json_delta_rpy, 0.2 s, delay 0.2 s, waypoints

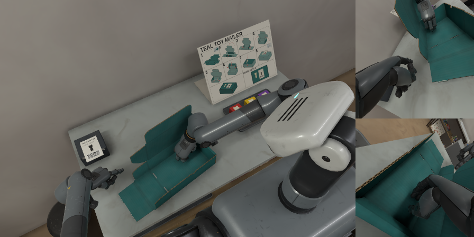R 514 -23 23, 26 -26 -93, -15 94 -30, 21, tips 16 27 123, 25 62 123, 6 66 125, -13 40 67. L 541 337 50, 5 -6 -100, -54 84 -7, 0, tips 34 -82 88, 31 -125 114, 6 -29 81, -11 -24 80. Base. Camera -31 251 1074, 56 -25 -79, -48 -87 -7

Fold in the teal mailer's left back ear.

{"right": {"position": {"x": 1.2, "y": -3.4, "z": -16.1}, "rotation": {"roll": -0.6, "pitch": -0.6, "yaw": 0.0}, "grip": 0.42, "thumb": {"thumb_x": 0.1, "thumb_y": -0.1, "thumb_z": 0.0}, "index": {"index_x": 3.9, "index_y": 38.3, "index_z": 1.1}, "middle": {"middle_x": 0.0, "middle_y": 0.7, "middle_z": -0.1}, "ring": {"ring_x": -0.1, "ring_y": -0.6, "ring_z": -0.2}}, "left": {"position": {"x": -9.6, "y": -40.7, "z": -28.4}, "rotation": {"roll": -0.8, "pitch": -0.6, "yaw": -0.3}, "thumb": {"thumb_x": 0.0, "thumb_y": 0.1, "thumb_z": 0.0}, "index": {"index_x": -0.2, "index_y": -2.5, "index_z": -1.9}, "middle": {"middle_x": 0.0, "middle_y": -2.7, "middle_z": -4.7}, "ring": {"ring_x": -0.1, "ring_y": -1.6, "ring_z": -6.6}}}
